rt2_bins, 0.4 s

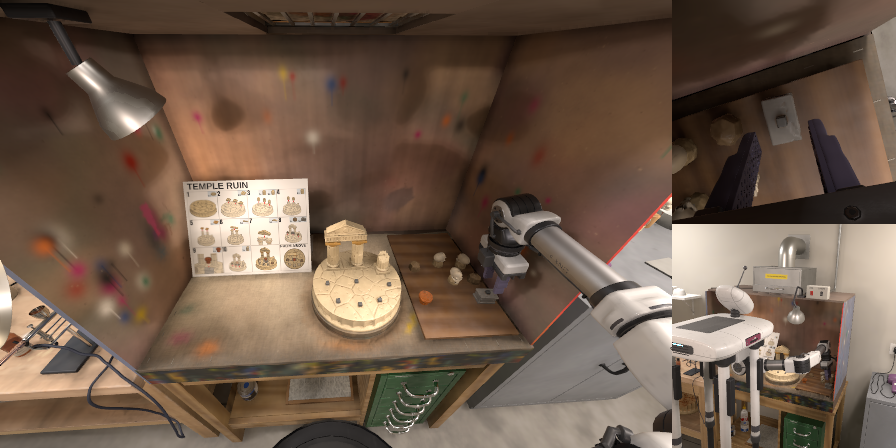R 625 -432 961, -2 -20 -98, -100 8 1, 40. Base. Head -2 36. Camera 257 -3 1433, 80 -3 -59, -4 -100 0

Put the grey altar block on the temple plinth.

0 129 123 99 128 125 130 161 128 128 128 128 128
